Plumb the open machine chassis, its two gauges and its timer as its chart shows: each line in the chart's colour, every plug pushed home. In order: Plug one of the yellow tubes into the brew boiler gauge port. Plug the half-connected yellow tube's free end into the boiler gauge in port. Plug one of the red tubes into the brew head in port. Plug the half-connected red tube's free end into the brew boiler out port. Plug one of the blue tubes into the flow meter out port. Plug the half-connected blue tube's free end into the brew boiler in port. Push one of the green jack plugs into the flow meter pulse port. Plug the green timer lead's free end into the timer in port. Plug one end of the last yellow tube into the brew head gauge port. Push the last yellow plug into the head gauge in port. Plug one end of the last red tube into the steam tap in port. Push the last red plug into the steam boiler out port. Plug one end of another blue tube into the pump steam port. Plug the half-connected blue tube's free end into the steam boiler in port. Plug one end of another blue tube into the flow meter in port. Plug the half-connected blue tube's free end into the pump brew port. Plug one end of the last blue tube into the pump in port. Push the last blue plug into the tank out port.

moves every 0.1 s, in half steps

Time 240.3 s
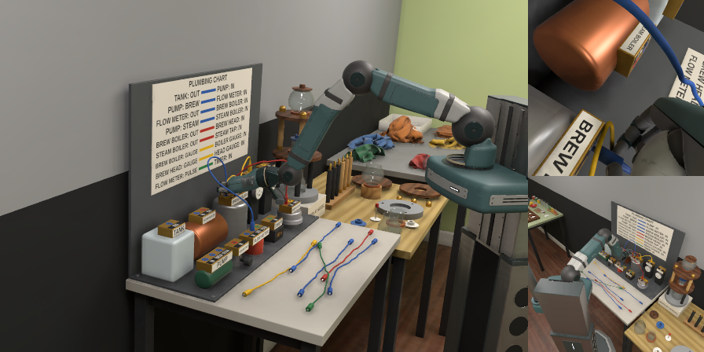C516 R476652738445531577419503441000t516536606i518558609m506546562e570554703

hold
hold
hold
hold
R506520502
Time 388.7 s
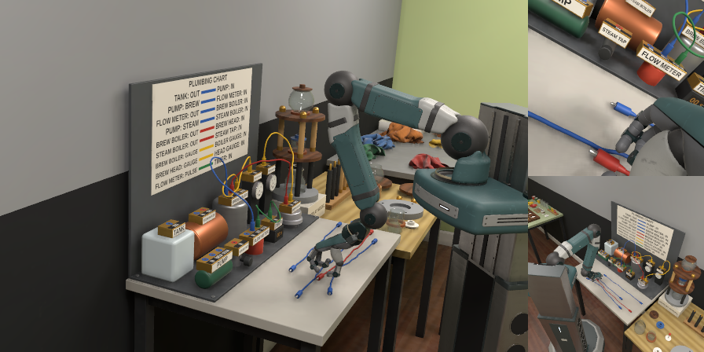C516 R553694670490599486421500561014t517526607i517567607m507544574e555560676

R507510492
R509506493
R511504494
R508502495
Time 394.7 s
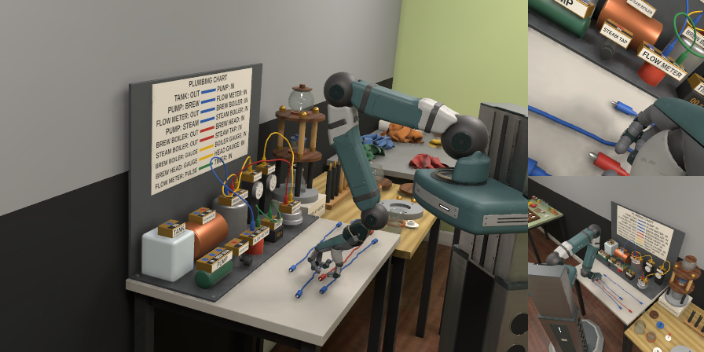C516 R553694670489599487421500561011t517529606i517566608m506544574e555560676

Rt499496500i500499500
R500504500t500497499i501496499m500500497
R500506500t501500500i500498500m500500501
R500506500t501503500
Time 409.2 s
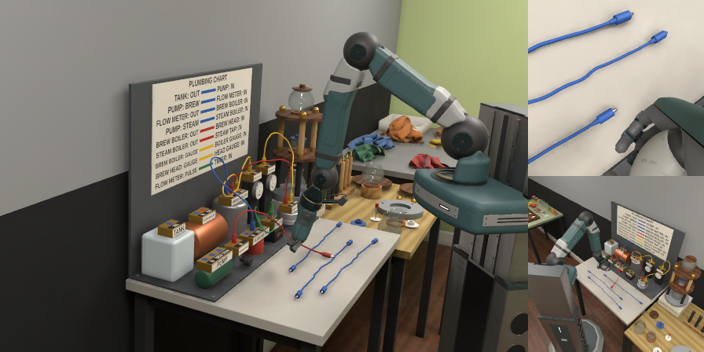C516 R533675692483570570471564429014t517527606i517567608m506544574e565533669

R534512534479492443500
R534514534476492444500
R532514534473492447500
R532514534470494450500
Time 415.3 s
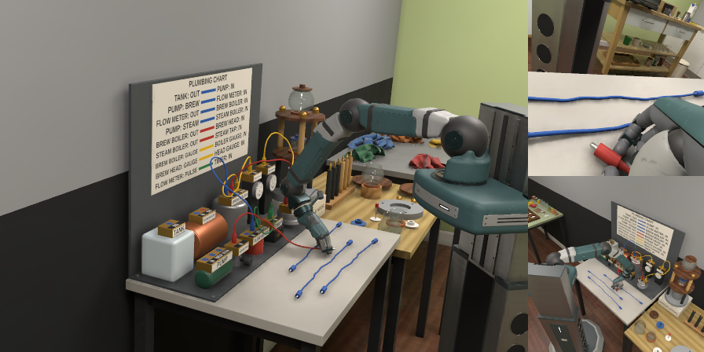C516 R560697723534593512532501405007t518531606i518560608m507544567e570581702

R507500503t500501500
R512500502500502500500
hold
R504502501i500501501
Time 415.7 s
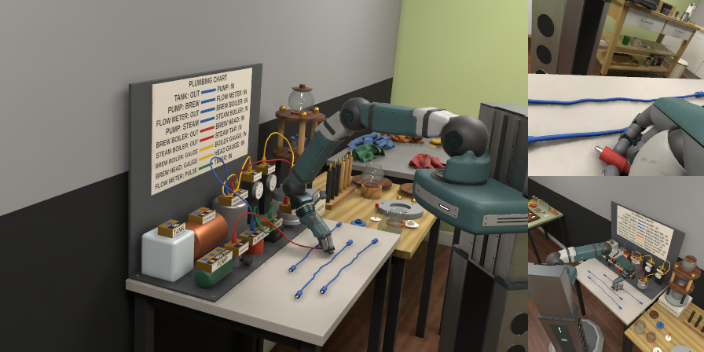C516 R562697723534593511531500405006t518532606i518561608m507544567e571581703

hold
hold
R500502500500500500500
hold
Rt499505500i500495500m500500507
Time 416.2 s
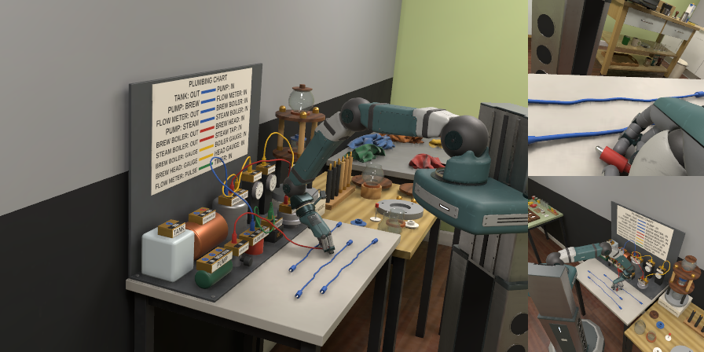C516 R562697724534593511531500405006t518532606i518561608m507544567e571581703

hold
Ri501495500
Rt500500499i500499499
Rt501502498i501497497m500500498
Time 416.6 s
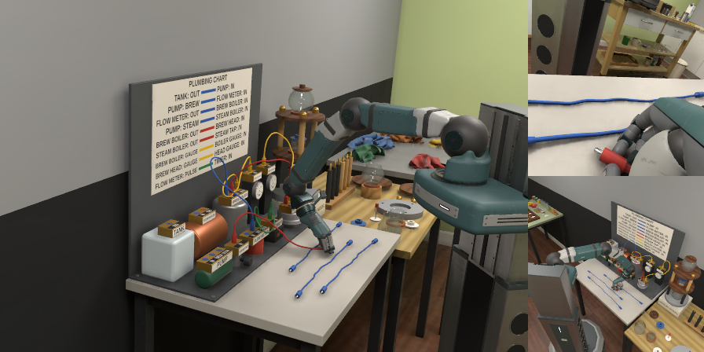C516 R562697724534593511531500405003t517534607i518559609m507544574e571581703

Rt501504497i501495496m500500497
Rm500500497
Rt500503499i500497499m500500497
Rt500502500i500498500m500500497
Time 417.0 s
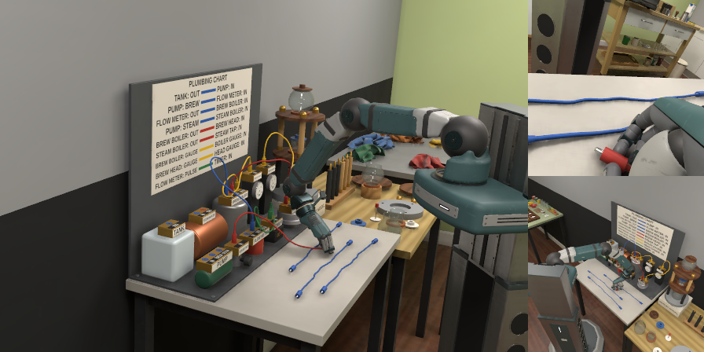C516 R562697724534593511531500405002t518534605i519559607m507544570e571581703

Rm500500497
Rm500500497
R501498498t501504499i501496499
R497486497t501508496i502492496
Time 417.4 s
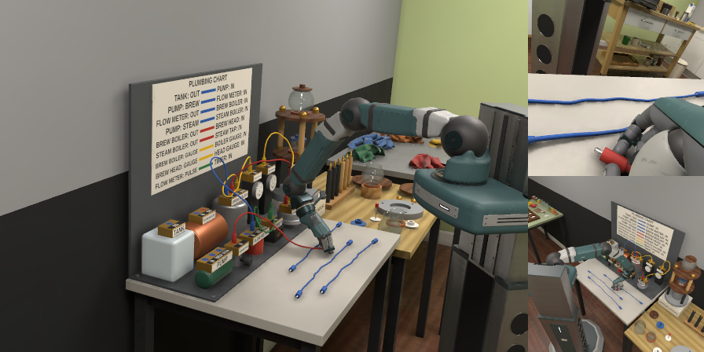C516 R562697723534593511531500405003t518534606i518559608m507544567e571581703

R494472493500498500500t501512494i502488494m500501499
R489456489504498501500t501509495i501492495m500501498
R485448484509498504500t501509496i501491496m500501497
R481446478518500509500
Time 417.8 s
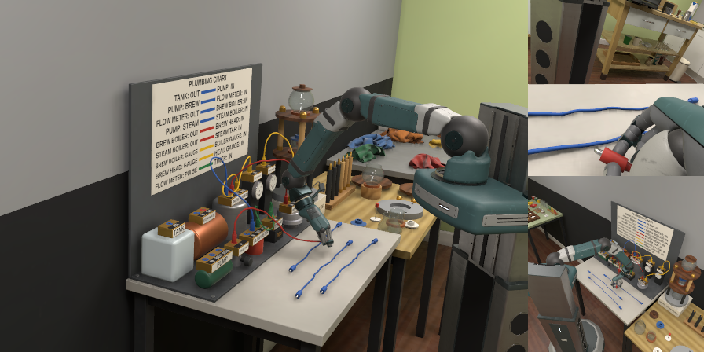C516 R560689721533593515532504405002t518535605i518558607m507545564e570571701

R475450469525502512500
R470448456535506520500
R464444448543510527500
R464440443543512533500t501511495i502490494
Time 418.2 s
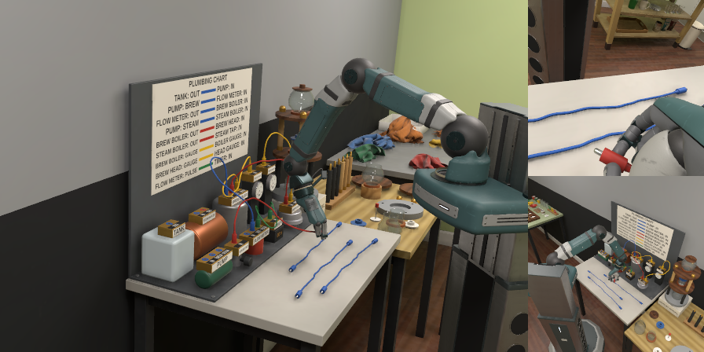C516 R553678714521591536526531408002t518535606i518558608m507545563e568548690

R464440443541514539500t502513494i503488493
R463444445537514542500t502515492i503487491
R462448447532516544500t502513493i501487492m500500499
R459452450527516547500t502511494i497489493
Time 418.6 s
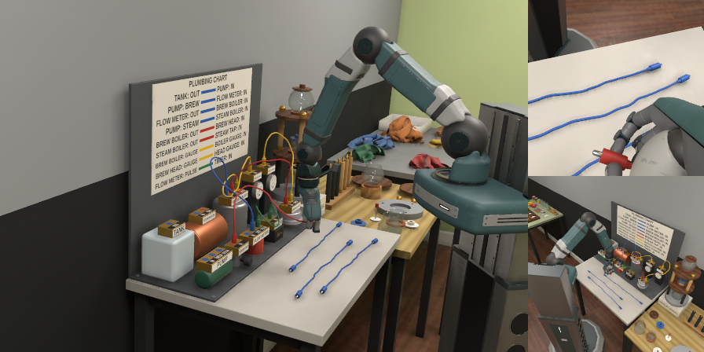C516 R544666703501581559503559419001t517536606i519558607m507545563e572528675

R455454449524516550500t503512494
R450458447519516552500t502509496i502492496
R447462448514514554500t502510495i502491495
R445468449510514557500t502512494i502488494
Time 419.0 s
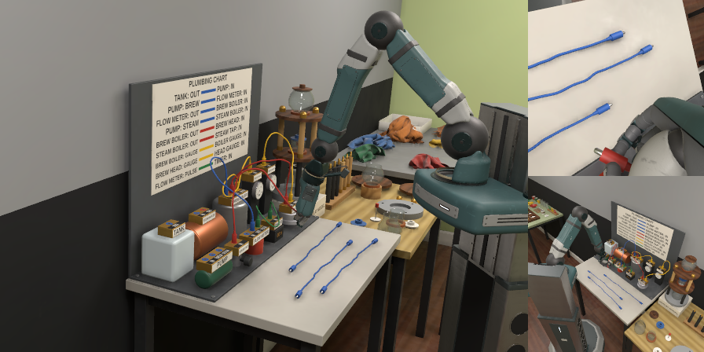C516 R534657693481568571471565430002t518535606i519558608m507545562e577518664

R445472449506514558500t502514493i503486492
R442474450499512558500t502516491i503485491
R439478451498510557500t503518490i504483489
R439480453493508557500t503520488i504482487
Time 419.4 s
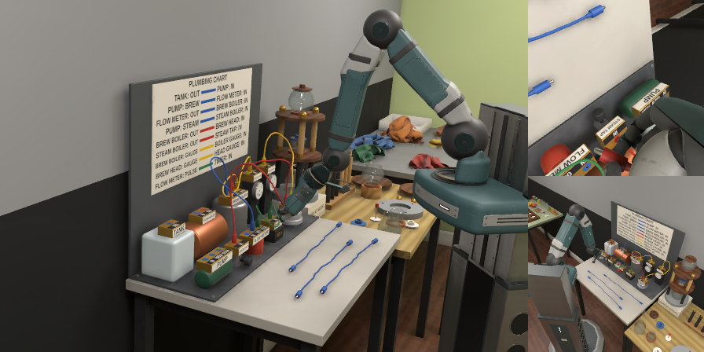C516 R521651684463555574441548435001t518536606i519558608m507545562e574519658

R438482455491508558500
R429482462488506553500i504482488
R423486471489504547500
R425490482490502537500
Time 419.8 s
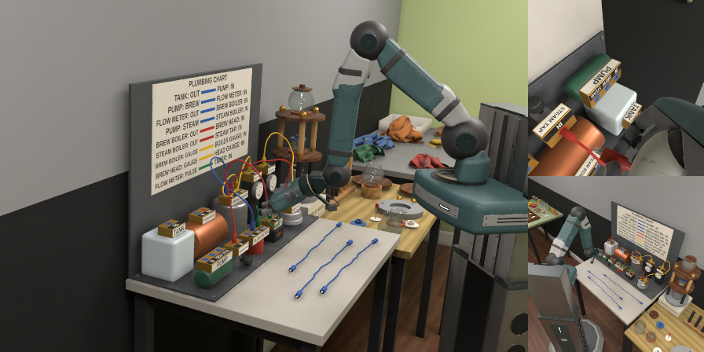C516 R507646676448544573425518436000t518536605i519558607m507545562e566527655

R435494490493500525500
R452496497496500516500t503517490i504483489
R470498499499500508500t502515492i503485491
R485500499499500504500t501511494i502488493m500501499
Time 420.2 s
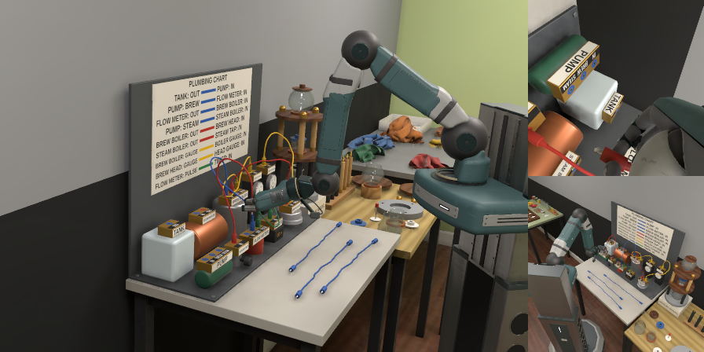C516 R496645675443540572424505436001t518536605i518558607m507545562e562532655

Rt501508497i502491496
hold
Rt501509496m500500501
hold
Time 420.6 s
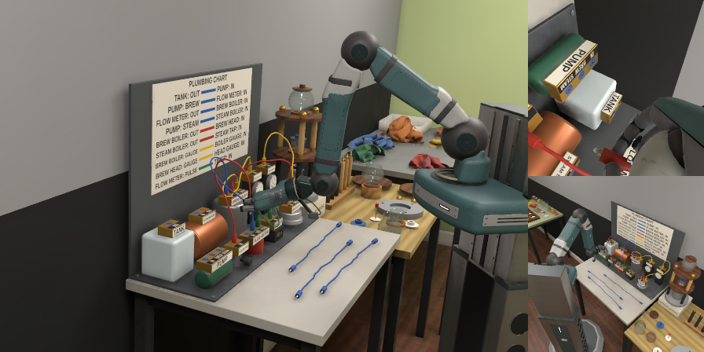C516 R496645675442540571423505436002t518535606i519558608m507546562e561532655

hold
hold
R486500497500498500500
R470500495
